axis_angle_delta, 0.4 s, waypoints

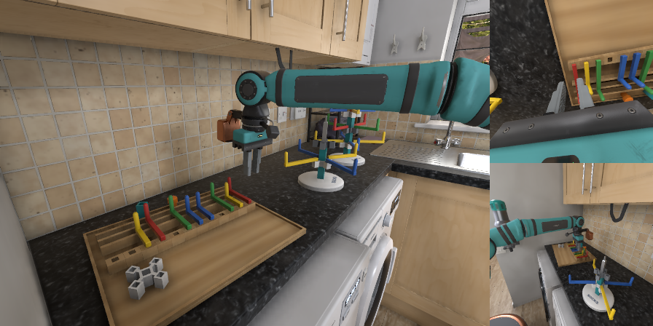R 681 399 135, 9 2 -100, -27 96 0, 22. Base. Camera 132 698 363, 85 -43 -31, -46 -89 -2

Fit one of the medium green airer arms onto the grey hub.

position: 0.7 7.9 -6.3; rotation: -0.15 0.87 -0.48 5.9
base: 0.0 0.0 0.0
